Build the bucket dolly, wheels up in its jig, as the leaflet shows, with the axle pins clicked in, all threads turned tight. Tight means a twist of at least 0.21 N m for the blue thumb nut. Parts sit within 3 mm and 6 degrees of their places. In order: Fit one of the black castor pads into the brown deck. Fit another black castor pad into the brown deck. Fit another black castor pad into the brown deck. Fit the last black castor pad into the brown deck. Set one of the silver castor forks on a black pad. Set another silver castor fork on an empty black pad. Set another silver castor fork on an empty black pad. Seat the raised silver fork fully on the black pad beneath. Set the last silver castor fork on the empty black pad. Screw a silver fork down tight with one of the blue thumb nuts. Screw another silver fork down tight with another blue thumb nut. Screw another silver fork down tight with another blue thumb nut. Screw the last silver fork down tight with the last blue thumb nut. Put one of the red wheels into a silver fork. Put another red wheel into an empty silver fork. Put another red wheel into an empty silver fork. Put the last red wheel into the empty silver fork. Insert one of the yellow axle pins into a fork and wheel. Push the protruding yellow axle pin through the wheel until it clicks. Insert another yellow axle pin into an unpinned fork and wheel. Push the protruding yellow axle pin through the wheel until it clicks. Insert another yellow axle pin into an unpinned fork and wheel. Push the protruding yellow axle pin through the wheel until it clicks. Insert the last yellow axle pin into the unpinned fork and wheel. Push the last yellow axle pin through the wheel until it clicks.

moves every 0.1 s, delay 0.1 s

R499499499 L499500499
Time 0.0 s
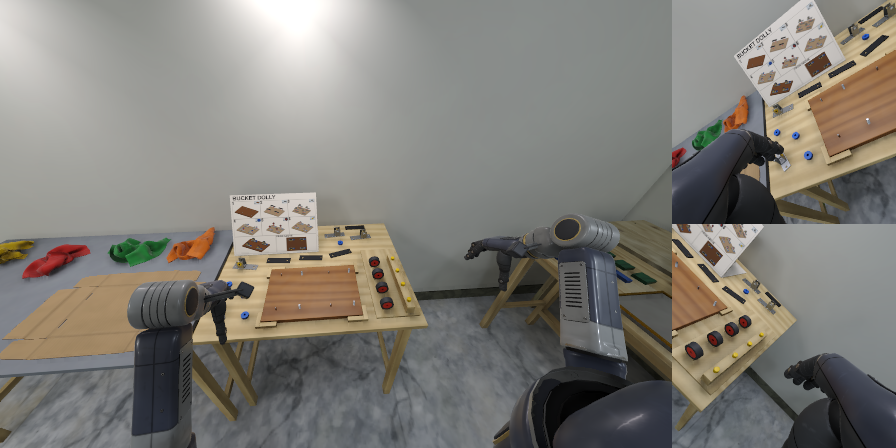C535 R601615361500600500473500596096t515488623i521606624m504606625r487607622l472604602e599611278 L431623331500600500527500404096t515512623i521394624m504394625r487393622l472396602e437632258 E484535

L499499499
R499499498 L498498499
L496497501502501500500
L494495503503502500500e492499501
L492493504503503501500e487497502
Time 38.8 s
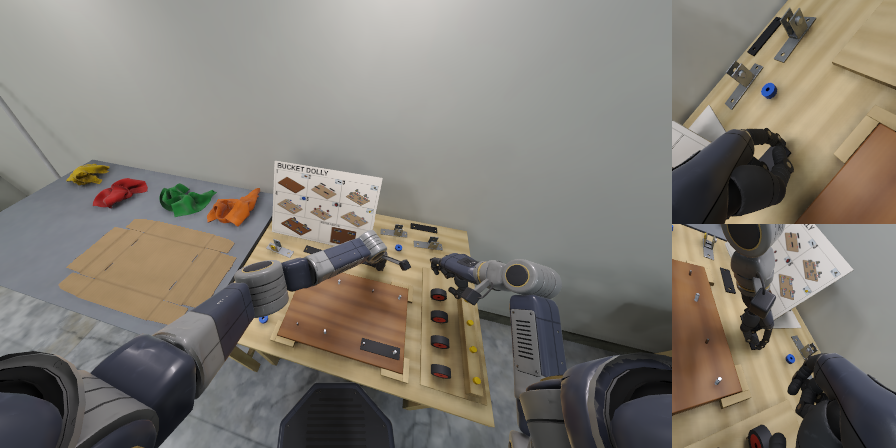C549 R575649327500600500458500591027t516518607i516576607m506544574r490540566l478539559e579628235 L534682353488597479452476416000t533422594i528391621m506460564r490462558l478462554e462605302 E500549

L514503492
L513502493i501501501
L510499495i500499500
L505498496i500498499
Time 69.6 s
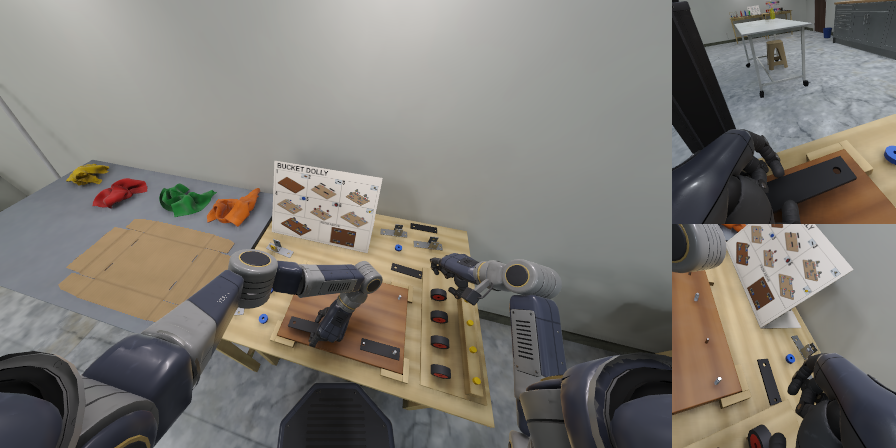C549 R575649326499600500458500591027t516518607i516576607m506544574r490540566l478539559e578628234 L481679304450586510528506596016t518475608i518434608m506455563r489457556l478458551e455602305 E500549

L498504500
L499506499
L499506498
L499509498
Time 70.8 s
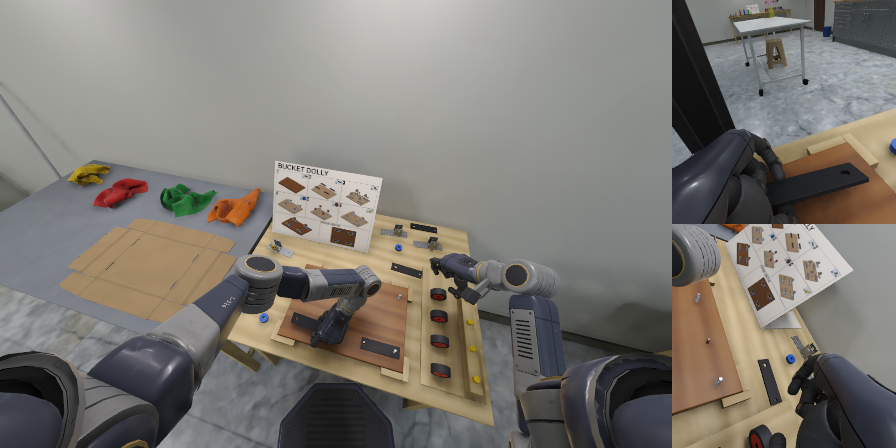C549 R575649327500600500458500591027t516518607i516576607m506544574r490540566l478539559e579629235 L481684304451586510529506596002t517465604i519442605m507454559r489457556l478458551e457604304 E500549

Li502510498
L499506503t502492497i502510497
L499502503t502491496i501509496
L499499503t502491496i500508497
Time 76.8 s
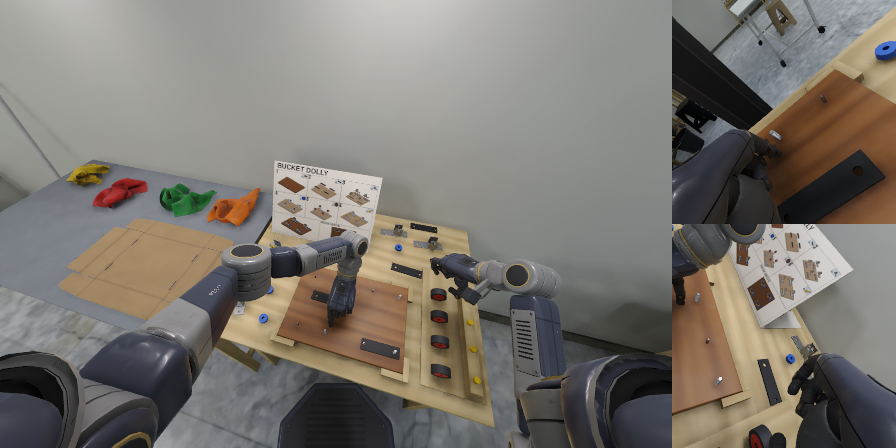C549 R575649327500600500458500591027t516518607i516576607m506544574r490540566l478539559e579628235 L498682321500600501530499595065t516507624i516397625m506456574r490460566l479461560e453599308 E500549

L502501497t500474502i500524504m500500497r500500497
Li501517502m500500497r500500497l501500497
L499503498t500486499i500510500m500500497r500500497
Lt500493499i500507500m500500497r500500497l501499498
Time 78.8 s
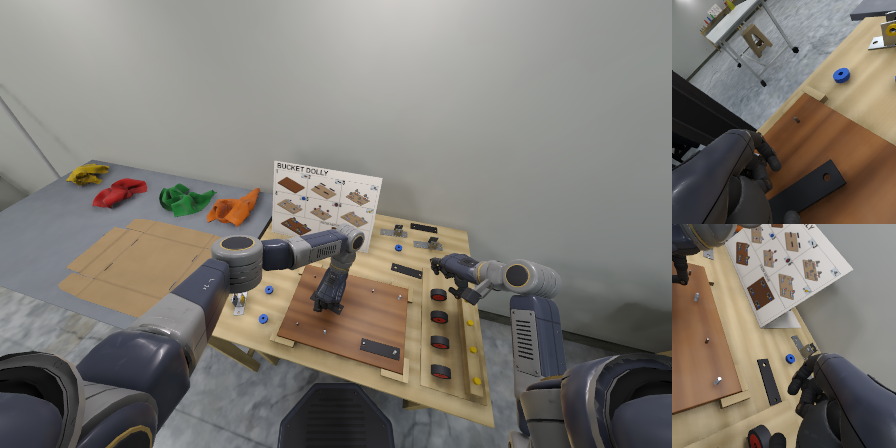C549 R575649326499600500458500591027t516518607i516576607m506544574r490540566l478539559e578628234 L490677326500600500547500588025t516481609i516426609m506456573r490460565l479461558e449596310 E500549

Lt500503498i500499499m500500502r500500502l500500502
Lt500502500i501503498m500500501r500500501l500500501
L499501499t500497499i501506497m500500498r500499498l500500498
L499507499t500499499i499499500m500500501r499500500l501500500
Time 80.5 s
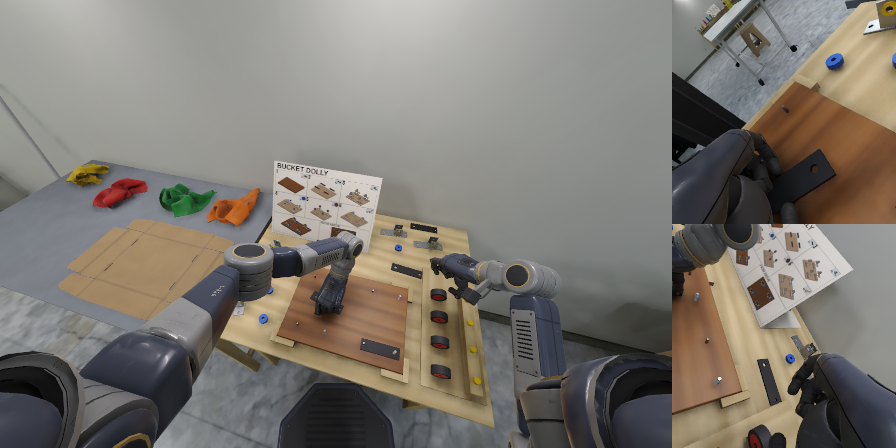C549 R575649326499600500458500591027t516518607i516576607m506544574r490540566l478539559e578628234 L490686326500600500548500588019t517477607i517430608m506456574r490460566l479461560e454599307 E500549

Lt500498500i500505500
Lt500501500i500501500
Lt500497498i501503498m500500499r500500499l500500499
Lm500500497r500500497l500500498
Lt501495499i501504499l501500497
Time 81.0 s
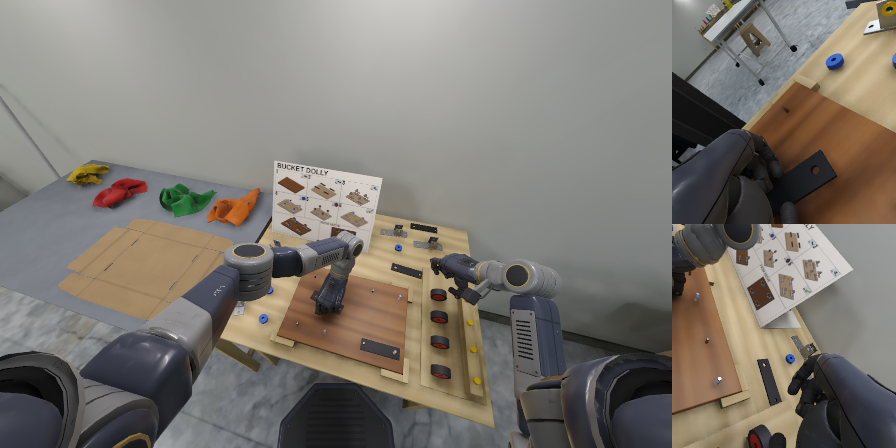C549 R575649326499600500458500591027t516518607i516576607m506544574r490540566l478539559e578628234 L490686326500600500548500588016t517476606i518433608m506456573r490460565l478461559e454599307 E500549

Lt500496499i500506498m500500497r500500497
Li501507498m500500497l501499498
Lt500495498m500500497r500499498l500499498
L499496499t500494498i501508497r500499498
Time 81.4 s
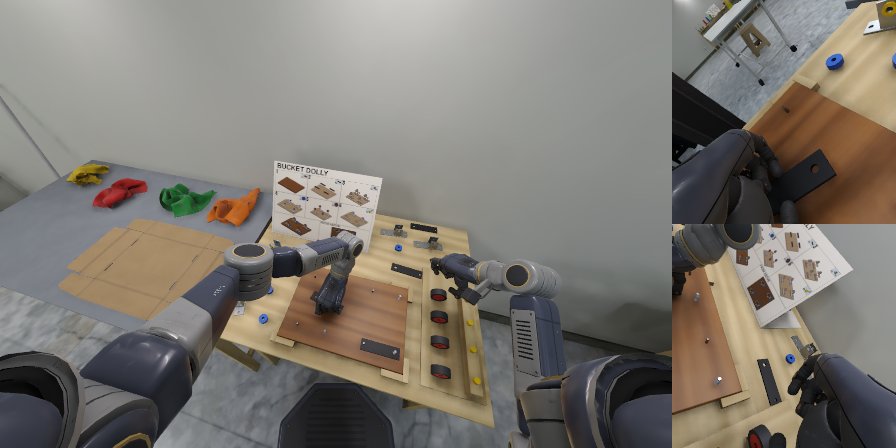C549 R575649326499600500458500591027t516518607i516576607m506544574r490540566l478539559e578628234 L490686326500600500548500588016t517475607i518433608m506456569r490459562l479460556e454599307 E500549

L499490499
L501486499500498500500t500493497i501509496m500500498r499499498l500499498
L504486500500493500500
L507488500500488500500t501491497i502510496m500500498r500499498
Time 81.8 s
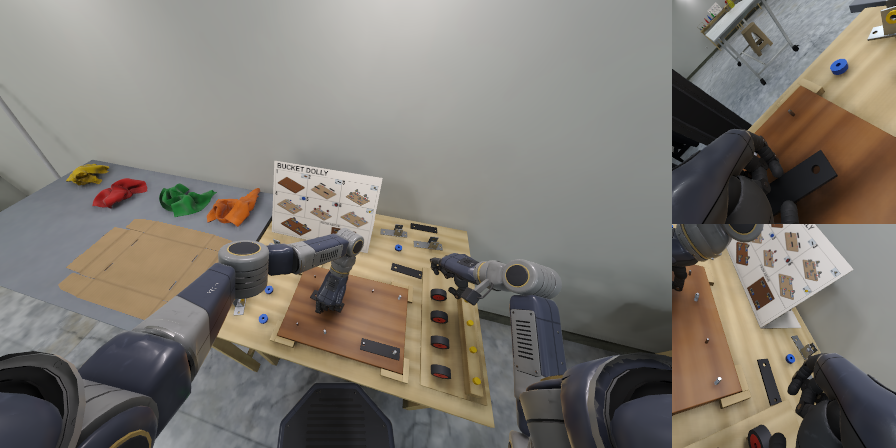C549 R575649326499600500458500591027t516518607i516576607m506544574r490540566l478539559e578628234 L491681326500600500543500590016t517475607i517433608m506456567r490458560l478459554e451598308 E500549

L510490500500484500500
L510493500500482500500t500490496i502511495m500499498r500499498l500500499
L510494501500481501500e500498501
L510495500500481501500t500488495i502512495m500499498r500500498l500499498e499498501
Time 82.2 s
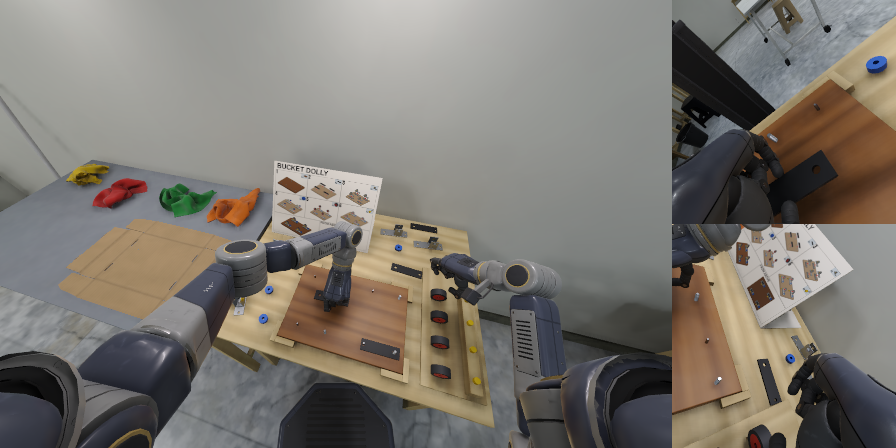C549 R575649326499600500458500591027t516518607i516576607m506544574r490540566l478539559e578628234 L496677326499600500518500598016t517475607i517433608m506455565r490457558l478459553e451597309 E500549

L510495500500482500500e497500500
L509495500500482500500e495501499
L509496501500482500500
L509496501501481500500
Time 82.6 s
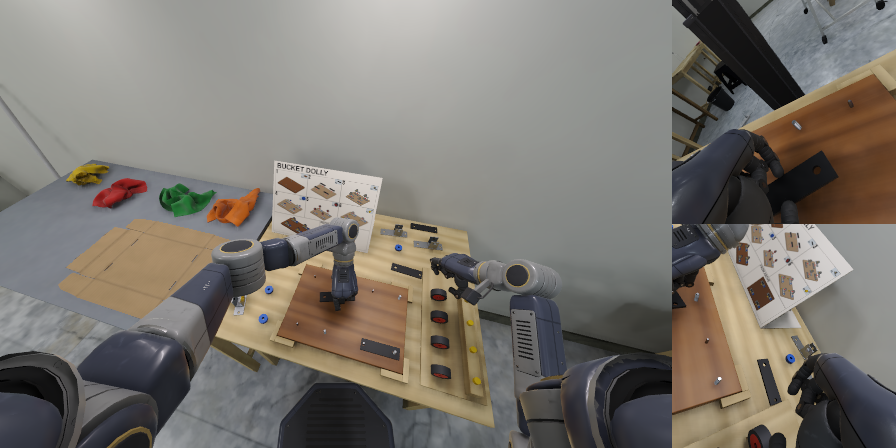C549 R575649326500600500458500591027t516518607i516576607m506544574r490540566l478539559e578628234 L500676327498600499491500600016t517475607i518433608m506455564r490458556l478458551e449598309 E500549

L508496500500481500500
L508496500500482500500
L509497500500482500500
L509497500500482500500
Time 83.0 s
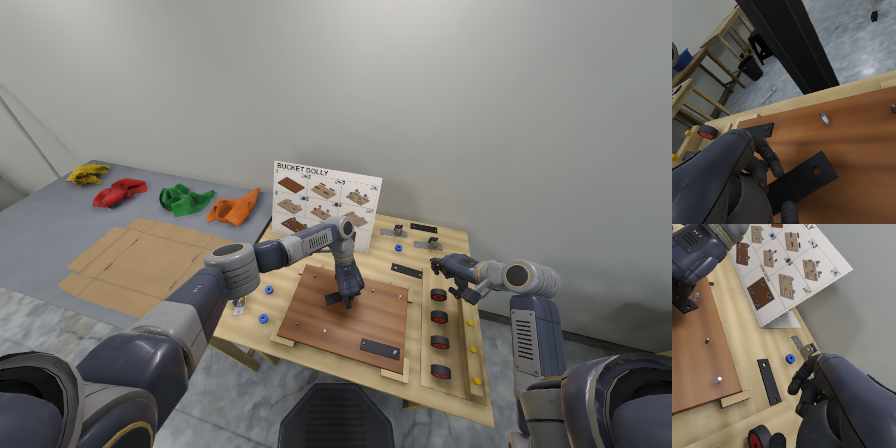C549 R575649326499600500458500591027t516518607i516576607m506544574r490540566l478539559e578628234 L505674327498600499463500593016t517475607i518433608m506455564r490458556l478458551e445600307 E500549

L508497500500482500500e489503498
L508497500500481500500e488503498
L508497500500481500500
L508497500500482500500
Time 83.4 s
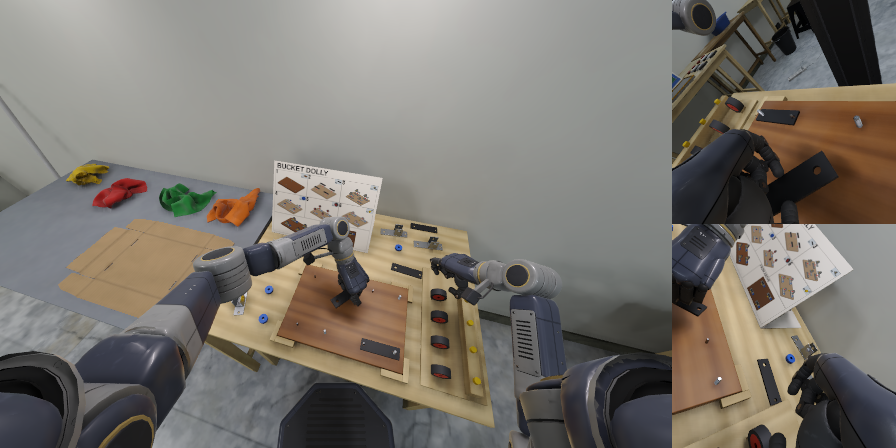C549 R575649326499600500458500591027t516518607i516576607m506544574r490540566l478539559e578628234 L509673328497600498438500579016t517475607i518433608m506455564r490458556l478458551e440602306 E500549

L508497501500482500500
L508498500500482500500
L508498500500481500500
L508498500500481500500
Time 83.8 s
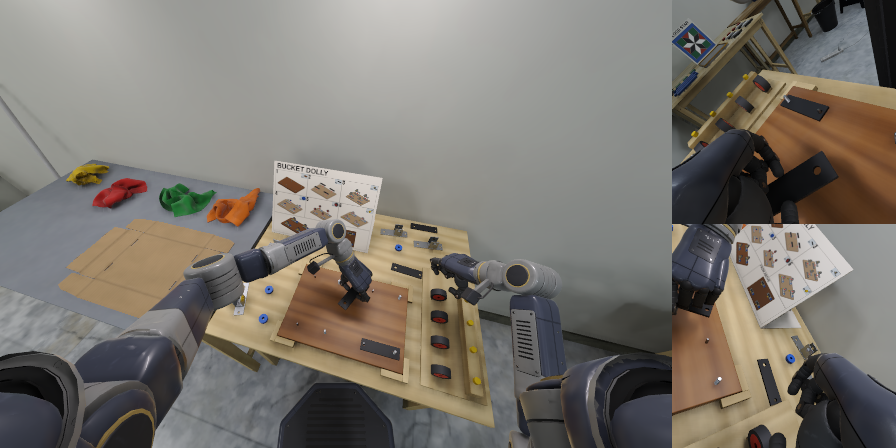C549 R575649326499600500458500591027t516518607i516576607m506544574r490540566l478539559e578628234 L513672329497600497419500558016t517475607i518433608m506455564r490458556l478458551e435605303 E500549

L508498500500482500500e491504495
L508499501500482499500e491503496
L508499500500482499500
L508499500500482500500
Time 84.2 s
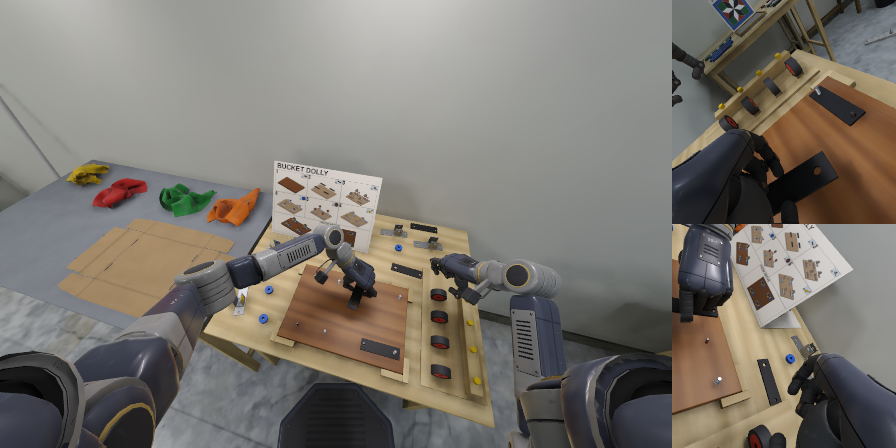C549 R575649326499600500458500591027t516518607i516576607m506544574r490540566l478539559e578628234 L517672329499600496406500533016t517475607i518433608m506455564r490458556l478458551e431607301 E500549

L508499500500481500500
L509499500500481500500
L509499500500482500500
L508499500500482500500
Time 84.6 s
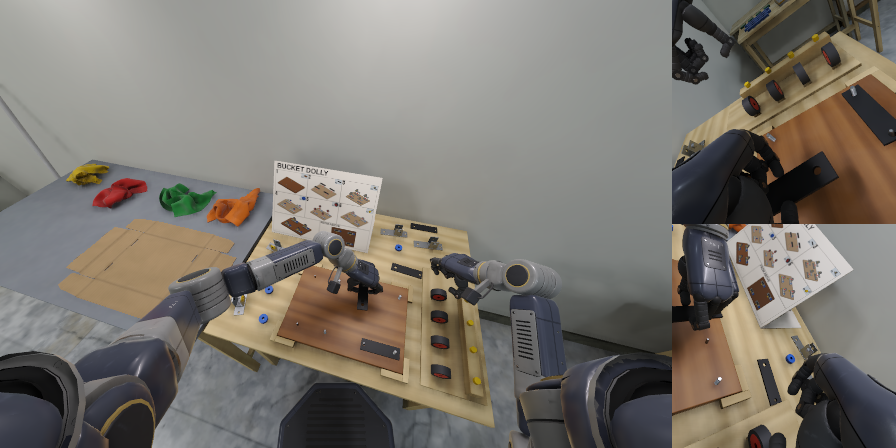C549 R575649326499600500458500591027t516518607i516576607m506544574r490540566l478539559e578628234 L521672330500600495400500506016t517475607i518433608m506455564r490458556l478458551e429609298 E500549

L508500500499481499500e497502497
L508500500499481499500e499502498
L508500501500482500500
L509499500500482500500
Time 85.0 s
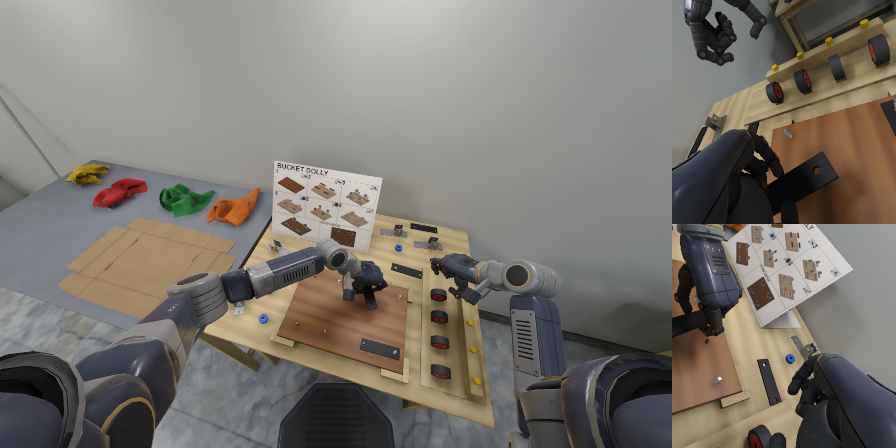C549 R575649326500600500458500591027t516518607i516576607m506544574r490540566l478539559e578628234 L525672330502600494403500478016t517475607i518433608m506455564r490458556l478458551e429610297 E500549

L509500500500481500500
L509501500500481500500
L509500500500481499500
L509500500500481499500
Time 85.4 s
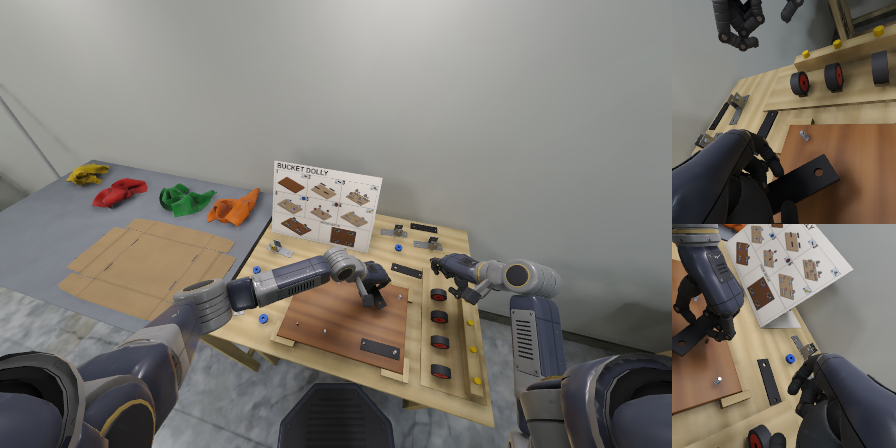C549 R575649326499600500458500591027t516518607i516576607m506544574r490540566l478539559e578628234 L529672331504600494413500451016t517475607i518433608m506455564r490458556l478458551e431614294 E500549

L509501500500481500500
L509501500500482500500
L509502500500482500500
L510502501500481500500
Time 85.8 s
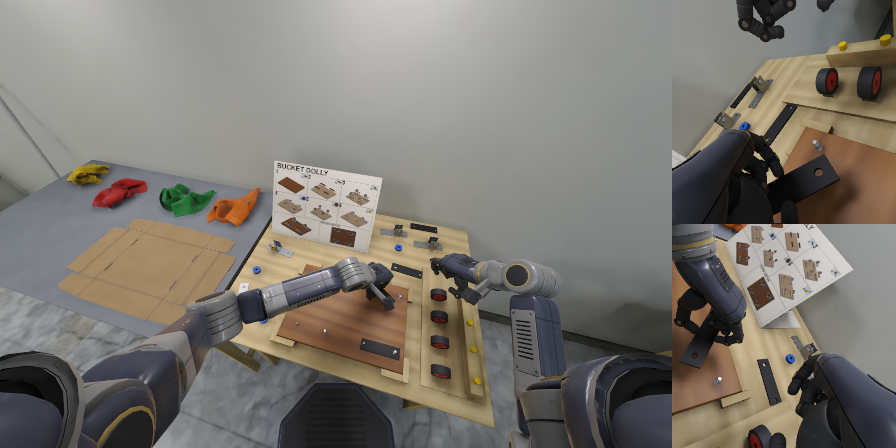C549 R575649326500600500458500591027t516518607i516576607m506544574r490540566l478539559e578628234 L533673331505600495430500429016t517475607i518433608m506455564r490458556l478458551e438619290 E500549

L510502501500481499500
L510503500500481499500e518502498
L510504500500481499500
L509505501500482500500
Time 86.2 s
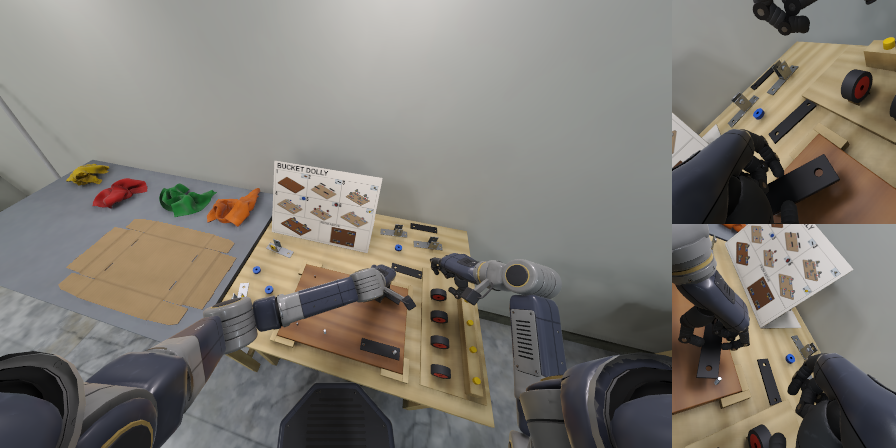C549 R575649326500600500458500591027t516518607i516576607m506544574r490540566l478539559e578628234 L538675332507600496453500412016t517475607i518433608m506455564r490458556l478458551e446620288 E500549

L507507500500484500500
L504507499501487499500
L501506499501490499500
L500503499500494500500
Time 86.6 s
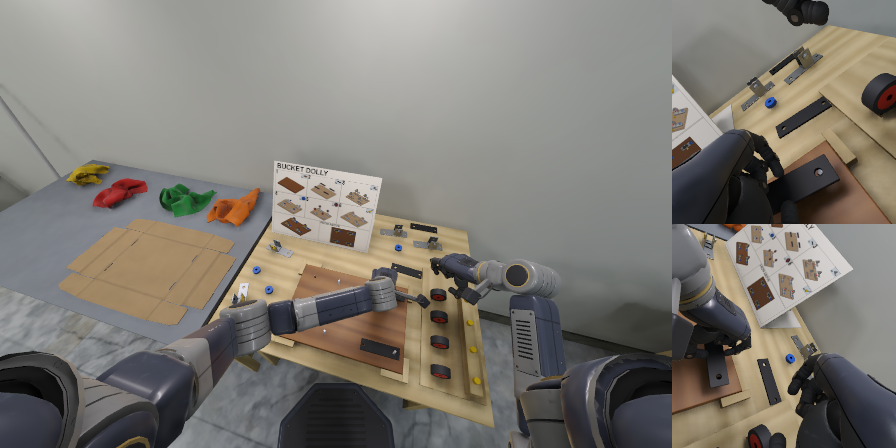C549 R574650326499600500458500591027t516518607i516576607m506544574r490540566l478539559e578628234 L541678332509600498472501404016t517475607i518433608m506455564r490458556l478458551e452621287 E500549

L499501499
hold
hold
hold
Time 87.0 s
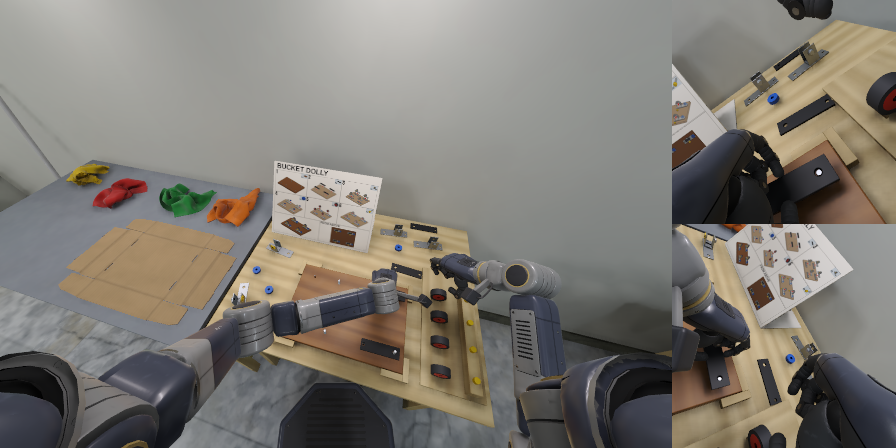C549 R574649326499600500458500591027t516518607i516576607m506544574r490540566l478539559e578628234 L541679332508600498474500403016t517475607i518433608m506455564r490458556l478458551e453621287 E500549

L498499500500500497500
L498499500499500493500
L498499500498501492500
L498499500498501492500
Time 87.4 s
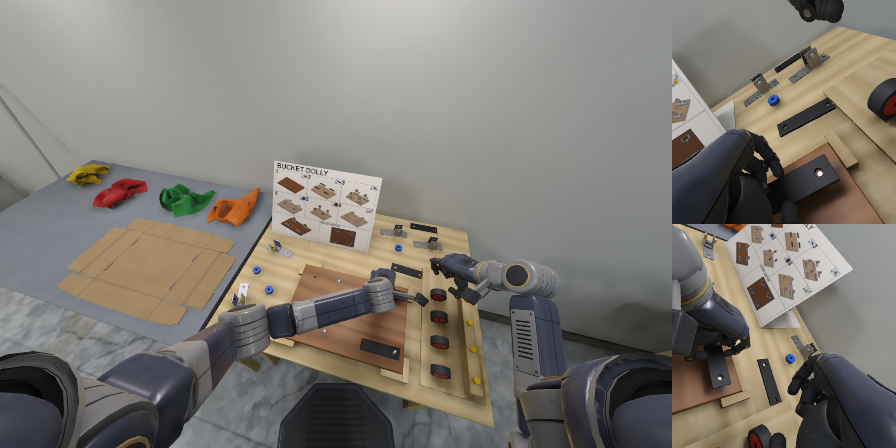C549 R574649326499600500458500591027t516518607i516576607m506544574r490540566l478539559e578628234 L541679333516599496473501404016t517475607i518433608m506455564r490458556l478458551e450622285 E500549

L499499500499500495500
L499501499
L499502500
L499504499
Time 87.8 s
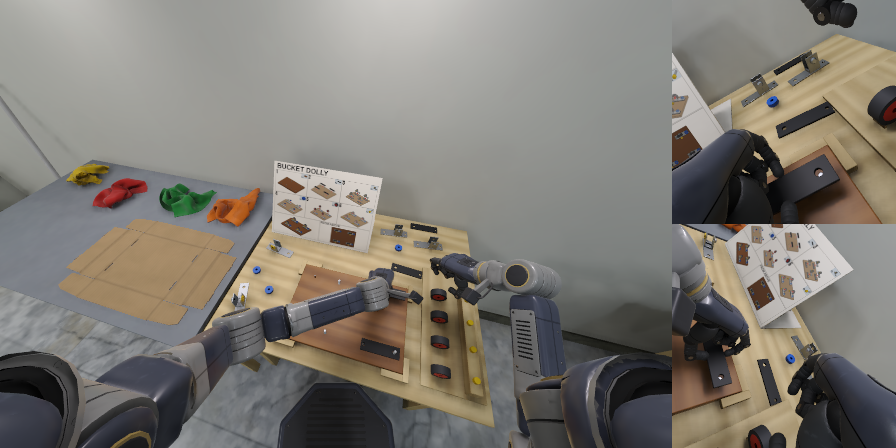C549 R575649326499600500458500591027t516518607i516576607m506544574r490540566l478539559e578628234 L541679333520598495473501404016t517475607i518433608m506455564r490458556l478458551e448623284 E500549

L499505499
L499506499
L499506499
L499507499
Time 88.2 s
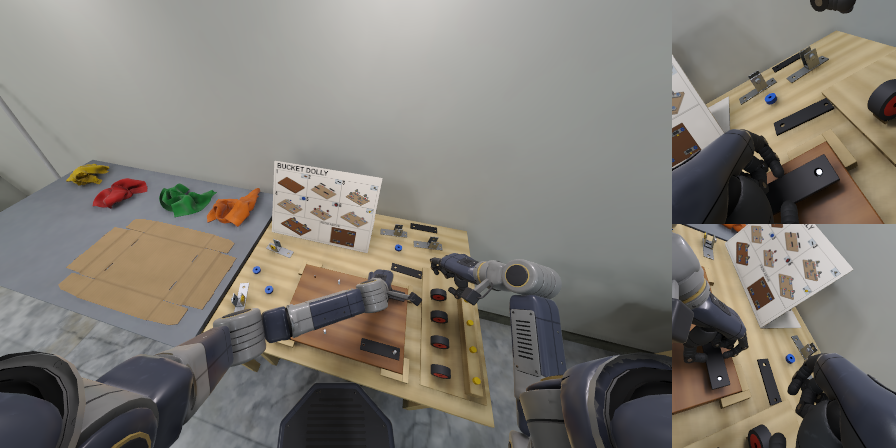C549 R575649326499600500458500591027t516518607i516576607m506544574r490540566l478539559e578628234 L541682333520598495474501404016t517475607i518433608m506455564r490458556l478458551e449623284 E500549

L499507499
L499506499
L499505499
L499503499
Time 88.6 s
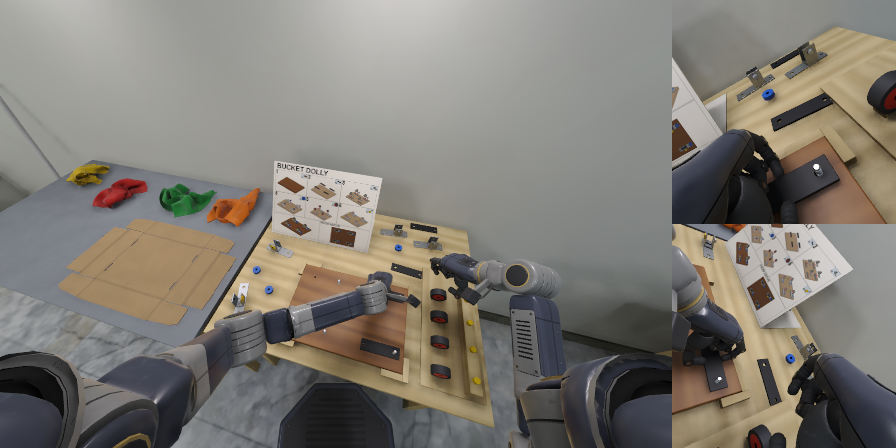C549 R575649326499600500458500591027t516518607i516576607m506544574r490540566l478539559e578628234 L541685333520598495473501404016t517475607i518433608m506455564r490458556l478458551e449624283 E500549

L499501499
hold
hold
Lt501494497i501507497
Lt500501500i500501500
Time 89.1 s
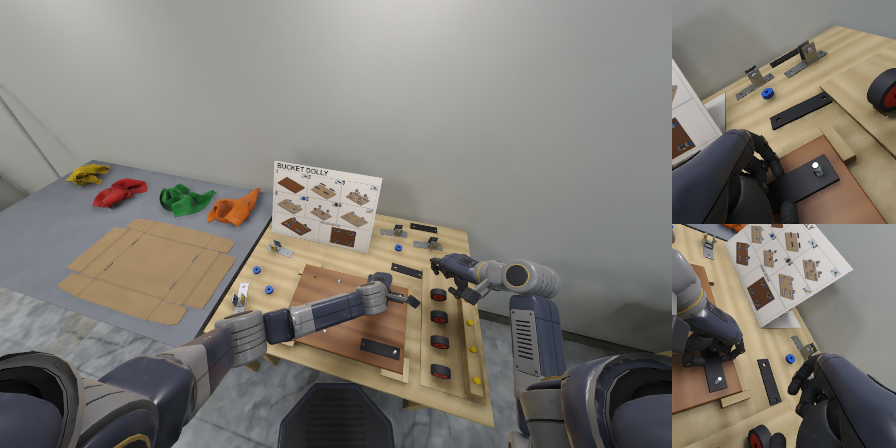C549 R575649326499600500458500591027t516518607i516576607m506544574r490540566l478539559e578628234 L541685333520598495474501404016t517475607i518433608m506455564r490458556l478458551e449624283 E500549

Lt500502500i500499500
Lt499503500i499497500
Lt499504500i499495500
Lt499506500i499492500m500501503r500501502l500501501
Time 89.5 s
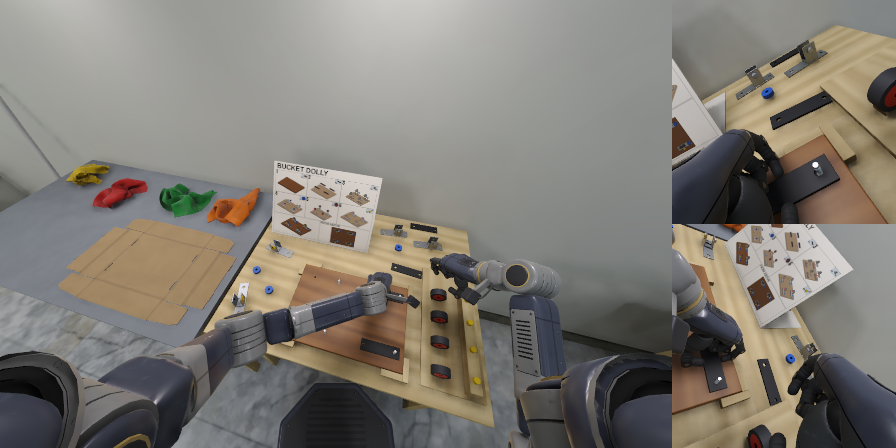C549 R575649326499600500458500591027t516518607i516576607m506544574r490540566l478539559e578628234 L541685333520598495474501404021t517478607i517430609m506455564r490458556l478458551e449624283 E500549

Lt499504499i499494499m500500506r500501504l501502505
Lm500500506l500501503
Lm500500506r500501506l501502503
Lm500501505l501502503
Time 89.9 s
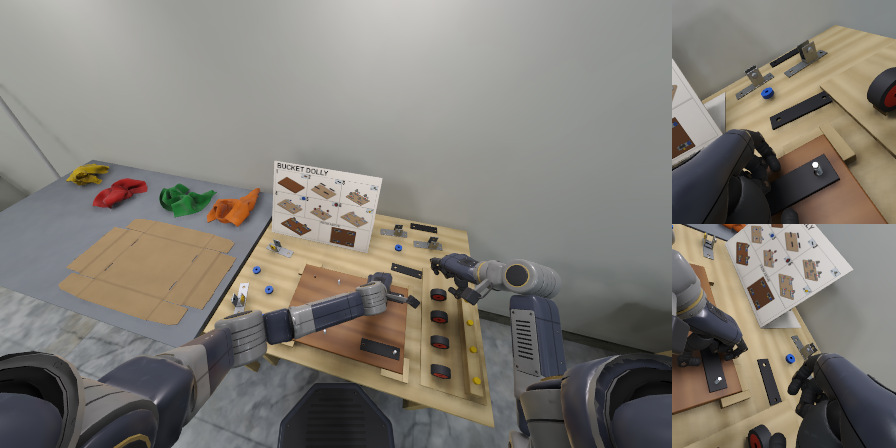C549 R575649326499600500458500591027t516518607i516576607m506544574r490540566l478539559e578628234 L541685333520598495474501404027t516482606i516424608m506455571r490459561l478460555e449624283 E500549

L499496500r500501504
L499489500l500500502e498497505
L497479499r500500502e494497505
L494469498500501500500l500500501
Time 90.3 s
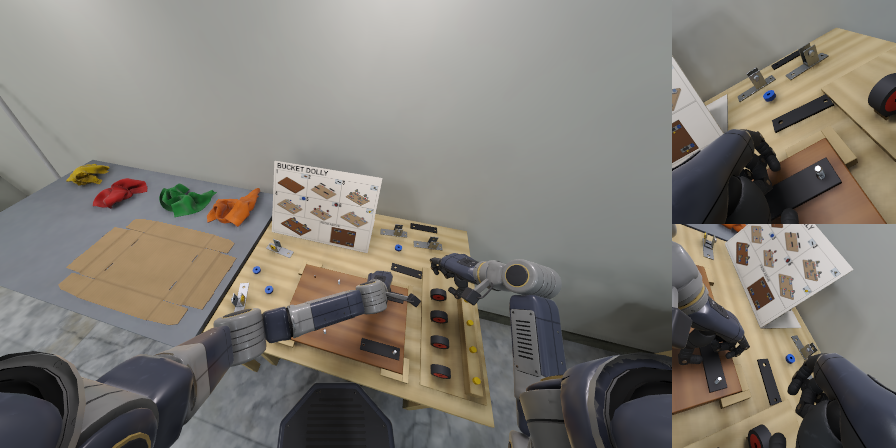C549 R575650326499600500458500591027t516518607i516576607m506544574r490540566l478539559e578628234 L540681333520598495474501404027t516482606i516424608m506456574r490460565l479461558e448623284 E500549

R498499502500501500500 L486462498500502501500l500500501
R496499508500503500500 L477458498500503502500
R494501514500506500500 L467461497501503502500e475503494
R493504520500509500500 L458467496501504502500e470505488
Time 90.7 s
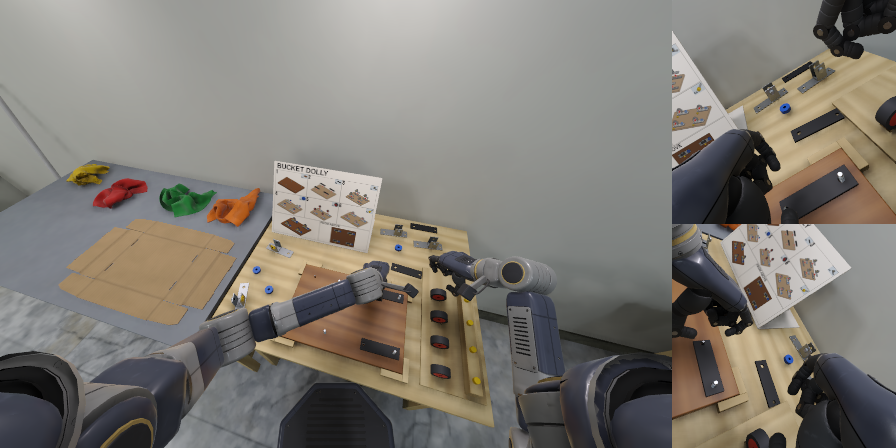C549 R573650330499600500462500593027t516518607i516576607m506544574r490540566l478539559e579628237 L531664332518598496470501405027t516482606i516424608m506456574r490460566l479461559e439624283 E500549

R492509523500512499500 L453473495500505503500e470506481
R492514525501515499500 L450478495500505503500e472506476
R491519525501516500500 L449481495500505503500e474506472
R491521524500517500500 L448484494501505503500e476506470
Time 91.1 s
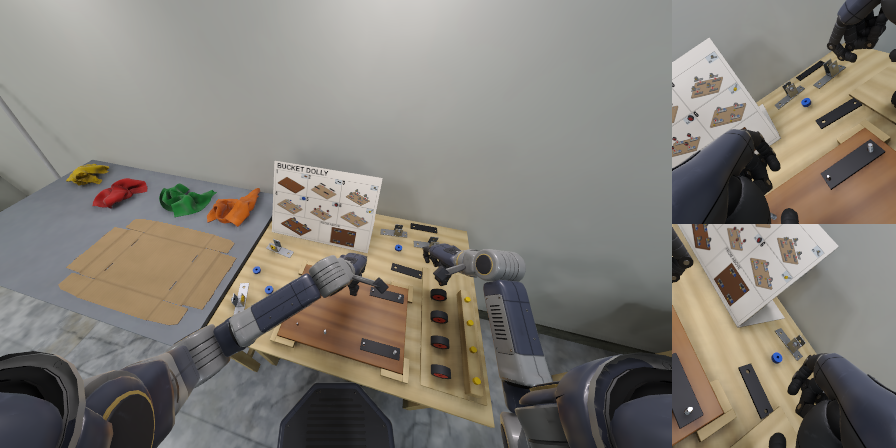C549 R570656341499600499482501598027t516518607i516576607m506544574r490540566l478539559e579629243 L510653331514599496464501407027t516482606i516424608m506456574r490460566l479461559e427627272 E500549

R492522523501517500500 L447485494501505503500e478504470
R493523521501517499500 L447486495500505504500e480502472
R494525520501518499500 L447486495500505504500e480498475
R493527519501518500500 L447487495501505503500e477495478
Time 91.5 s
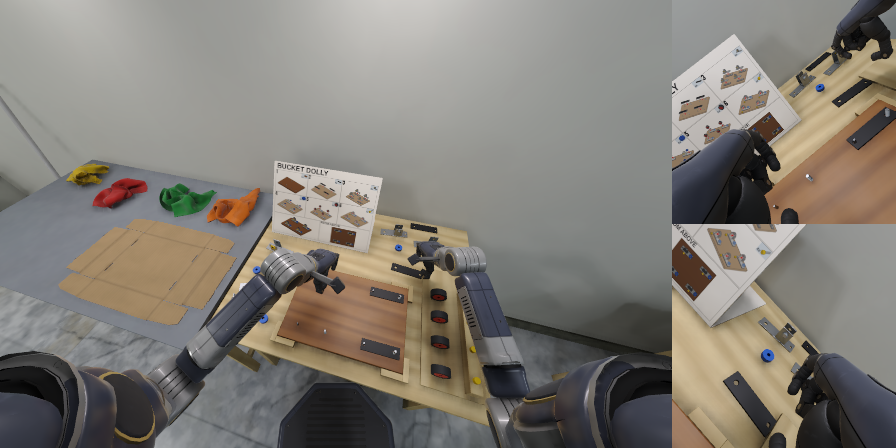C549 R567666351499600499508501600027t516518607i516576607m506544574r490540566l478539559e576630249 L487647329510599496457501410027t516482606i516424608m506456574r490460566l479461559e418628258 E500549

R494528517500516500500 L447487495501505503500
R495528514500515499500 L447487494501505503500
R497525510501512499500 L447486495501505503500
R499521504501509500500 L447486495500504503500
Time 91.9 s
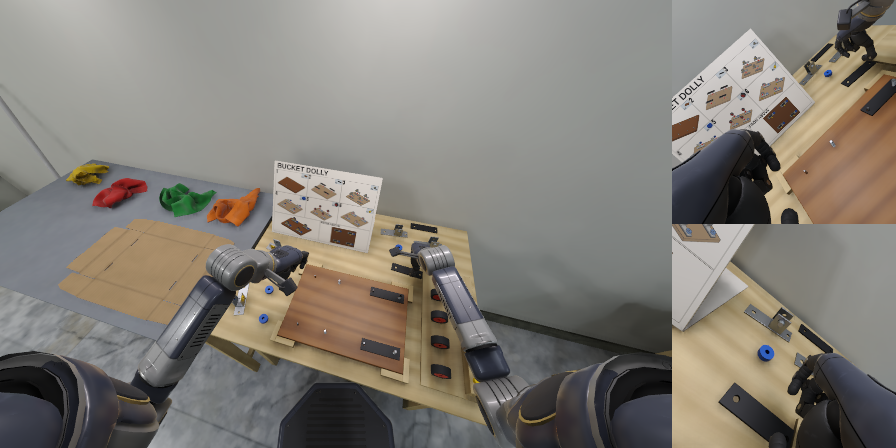C549 R565678358500600500529501596027t516518607i516576607m506544574r490540566l478539559e575630256 L464641327506600498450501413027t516482606i516424608m506456574r490460566l479461559e408625248 E500549

R500514501500505500500 L447487494500504503500
R500505500500502500500 L447488494501504503500
R500500499 L449490495501504502500e480484482
L453493496501504502500
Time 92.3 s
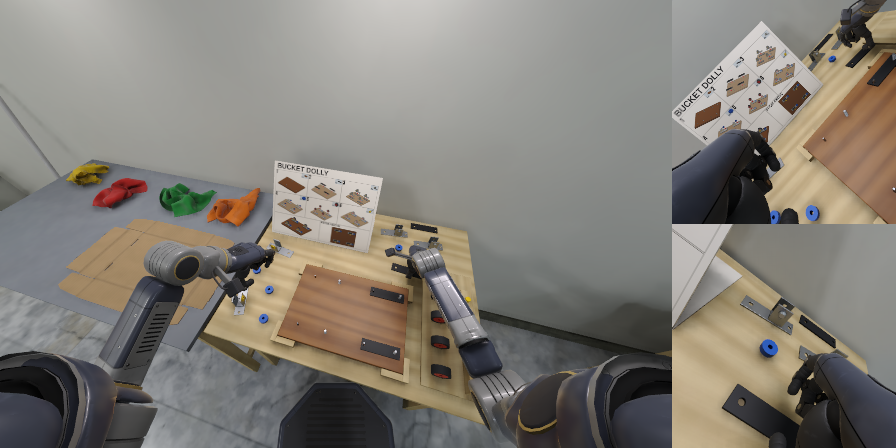C549 R565682359499600499534501594027t516518607i516576607m506544574r490540566l478539559e574630257 L441636325502600500445501416027t516482606i516424608m506456574r490460566l479461559e399619240 E500549

L461495497
L472498497500501501500
L484499498500501501500
L494499498
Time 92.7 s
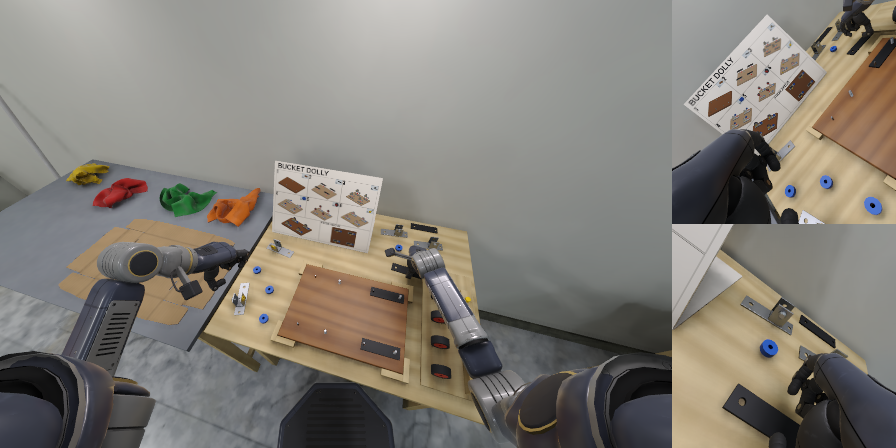C549 R565682359499600499534501594027t516518607i516576607m506544574r490540566l478539559e574630257 L428635324500600500443500418027t516482606i516424608m506456574r490460566l479461559e396616236 E500549

hold
hold
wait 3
R502500499
L501500499
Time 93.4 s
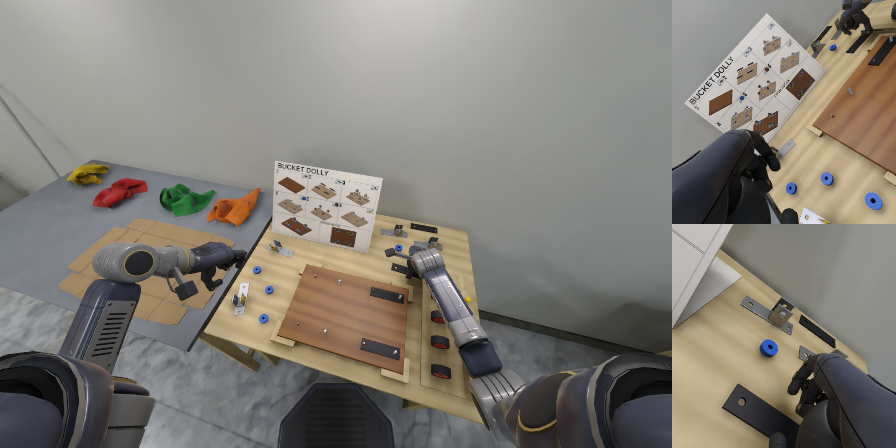C549 R565682359499600500534501594027t516518607i516576607m506544574r490540566l478539559e574630257 L428634324500600500443500418027t516482606i516424608m506456574r490460566l479461559e396615236 E500549

hold
R500499500
hold
R500501499
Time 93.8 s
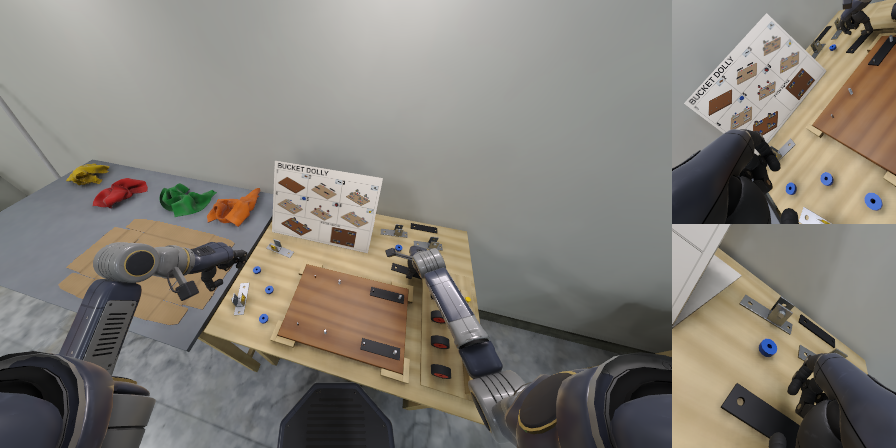C549 R566682359499600499534501594027t516518607i516576607m506544574r490540566l478539559e574630257 L428635324500600500443500418027t516482606i516424608m506456574r490460566l479461559e396615236 E500549

R500507499501500500500
R500513498
R500515498501501499500
R499514499
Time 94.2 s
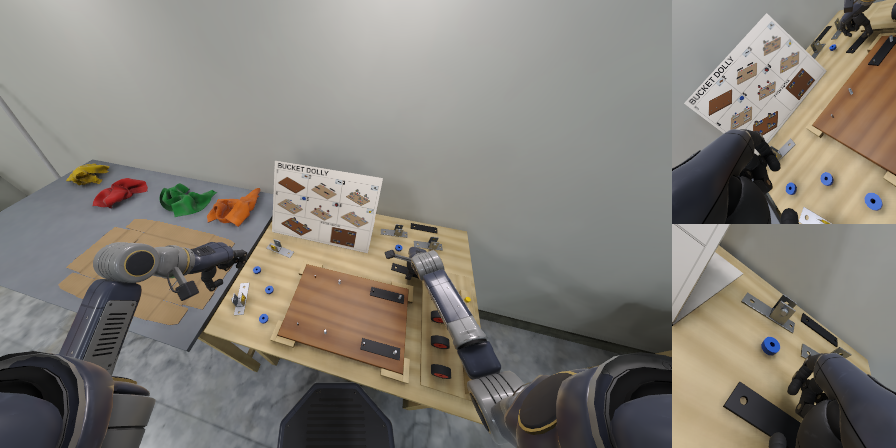C549 R566686359500600500534500594027t516518607i516576607m506544574r490540566l478539559e573630256 L428635324500600500443500418027t516482606i516424608m506456574r490460566l479461559e396616236 E500549

R500511499
R500507499
hold
hold
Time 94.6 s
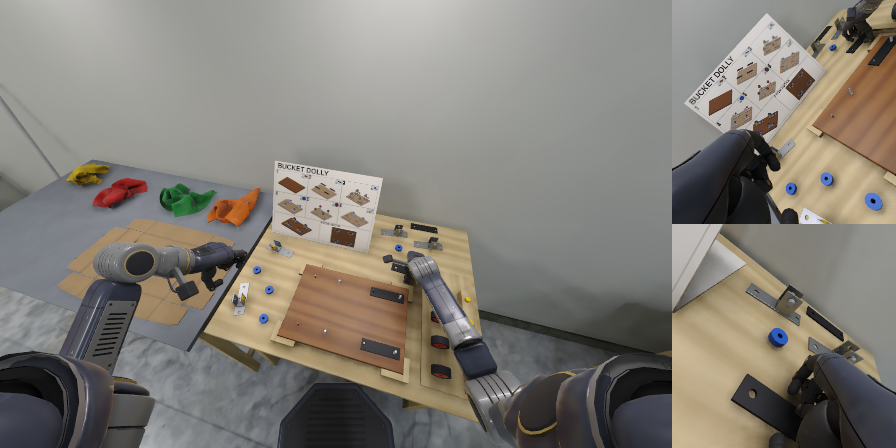C549 R565690359500600501535499594027t516518607i516576607m506544574r490540566l478539559e572630256 L428635324500600500443500418027t516482606i516424608m506456574r490460566l479461559e396615236 E500549

hold
Rt501505499i500495500
hold
Ri501495501
Rt500502500i500495500
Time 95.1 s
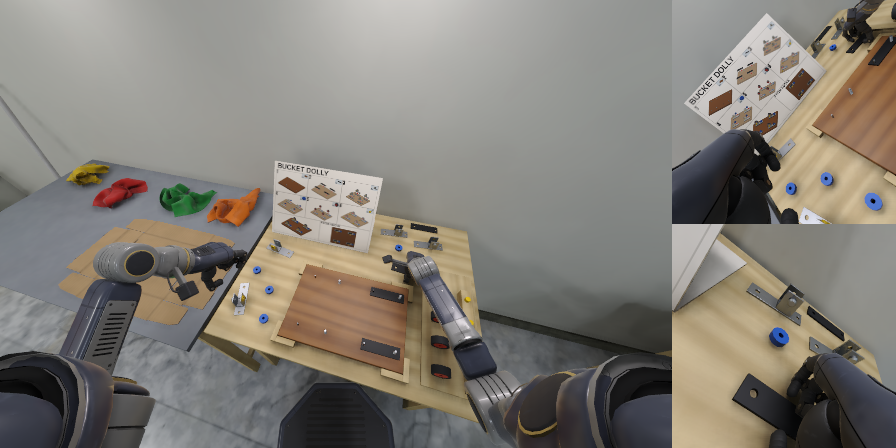C549 R565690359500600501535499594020t517522606i517571607m506544574r490540566l478539559e572630256 L428635324500600500443500418027t516482606i516424608m506456574r490460566l479461559e396616236 E500549

Ri500495500
Rt500498501i501495500
Rt500496500i501495500
Rt500504499i500497498m500500499r500500499
